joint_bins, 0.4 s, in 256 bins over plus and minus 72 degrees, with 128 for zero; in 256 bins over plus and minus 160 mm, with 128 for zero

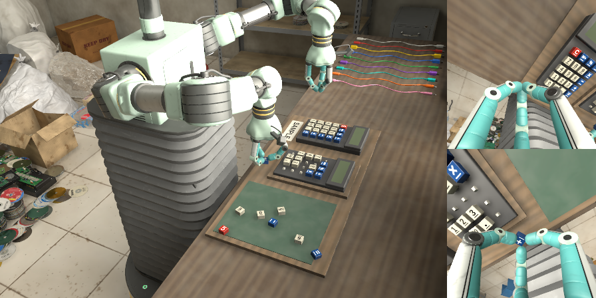R joints 108 19 -109 120 -106 84 48, 384 -44 55, 0 0 -100, -91 -41 0, 17, tips 0 -17 133, 13 8 132, -14 8 132. L joints 107 61 -97 116 -117 115 -12, 425 315 122, 0 0 -100, 88 -48 0, 0, tips 0 9 147, 7 -2 147, -6 -3 147. Torso joints 318. Base. Camera 769 -892 744, -43 70 -57, 88 47 -8

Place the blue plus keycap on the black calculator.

125 128 131 118 127 134 181 3 128 129 128 128 127 127 129 127 128 128 128 128 128 128 128 128 1 128 128 128 128 128 128 128 128 128 127 128 128 128
